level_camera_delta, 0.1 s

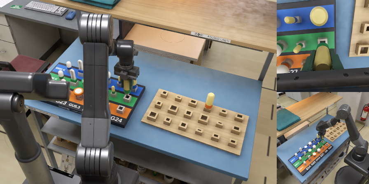R -47 1014 1050, 0 100 0, 93 0 -37, 32. Base. Camera 1997, 1 71 70, 100 -1 0

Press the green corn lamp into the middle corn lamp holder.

R500514499500500500468 B500500500
